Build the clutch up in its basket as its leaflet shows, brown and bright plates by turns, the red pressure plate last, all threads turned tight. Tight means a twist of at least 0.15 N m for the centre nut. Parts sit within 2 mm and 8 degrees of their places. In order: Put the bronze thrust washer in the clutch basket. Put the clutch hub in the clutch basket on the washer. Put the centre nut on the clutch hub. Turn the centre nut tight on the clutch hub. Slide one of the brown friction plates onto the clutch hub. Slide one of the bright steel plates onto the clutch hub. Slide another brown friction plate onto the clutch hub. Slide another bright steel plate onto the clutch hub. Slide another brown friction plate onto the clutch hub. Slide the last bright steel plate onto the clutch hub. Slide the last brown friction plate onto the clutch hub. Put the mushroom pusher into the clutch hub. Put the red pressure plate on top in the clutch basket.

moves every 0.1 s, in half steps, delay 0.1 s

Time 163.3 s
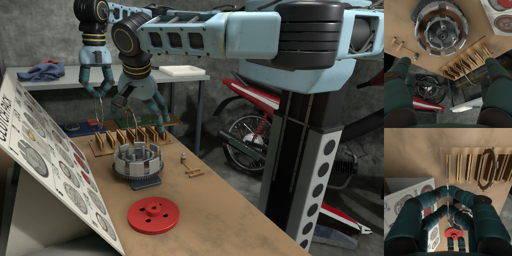C522 R439545436499600498586502551000t519494629i519505630m481506630r481494630e471496507 L472550409494587549404481522112t519566631i519434631m481434631r481566631e546499350

R567464450474460514500e504490524 L508432497558500508500
R568478468466450517500 L506456497539500504500
R564488482462444518500
R562492493460440518500
R558496497460440518500 L502496502
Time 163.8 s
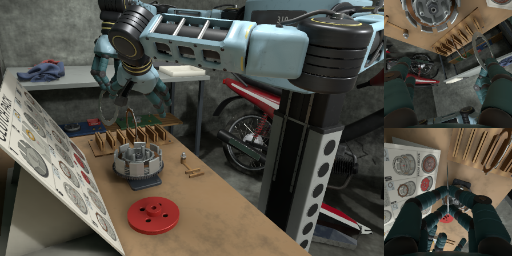C522 R451540428492597477565522572000t519494629i519506630m481506630r481494630e472496515 L473541409492571570405473516112t519566631i519434631m481434631r481566631e550503346

R556498498458440518500
R556500498461440520500
R556500498459440520500
R556500498461440520500t500520488m500468476
R555500500459440520500
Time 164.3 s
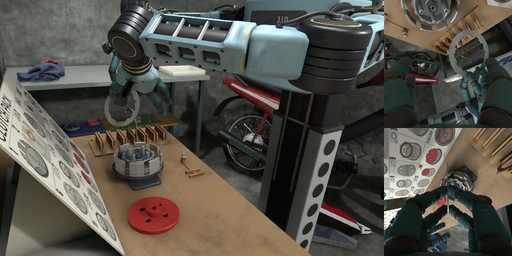C522 R462540427495585448526552582000t519494629i519505630m481505630r481494630e477500530 L473541409492571570405473516112t519566631i519434631m481434631r481566631e550504346

R554500498459440520500
R554502498459440520500
R544500499466450517500
R530500500477466511500
hold
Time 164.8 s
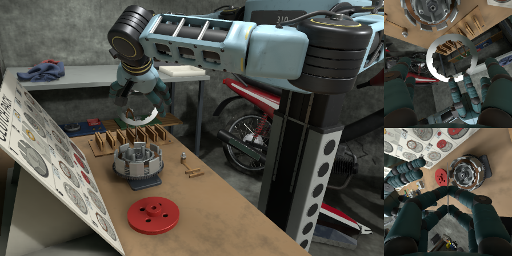C522 R470539426506572431495569572000t519494629i519505630m481505630r481494630e483502539 L473541409492571570405473516112t519566631i519434631m481434631r481566631e550504346

hold
hold
hold
hold
hold
L501514518
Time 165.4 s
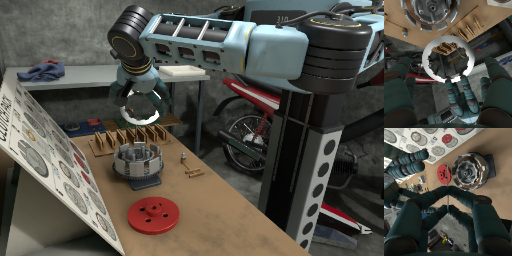C522 R471539426508571430492570570000t519494629i519505630m481505630r481494630e484502539 L473541409492571570405473516112t519566631i519434631m481434631r481566631e550504346

L499528535500498502500
L499540545
L498538543
L500528530
hold
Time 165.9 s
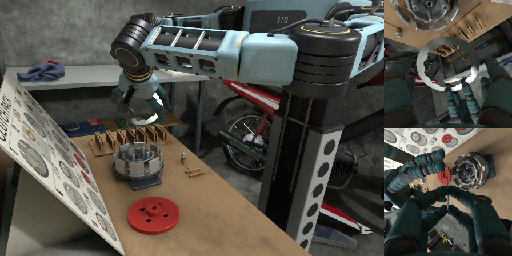C522 R471540426508571430492570570000t519494629i519505630m481505630r481494630e484502539 L472547416491571570405473516112t519566631i519434631m481434631r481566631e548506348

hold
Lt500494500i500506500m500506500r500494500
Lt500488500i500512500m500512500r500488500
Lt500489500i500511500m500511500
Lt500500501i500502501m500501501r500500501
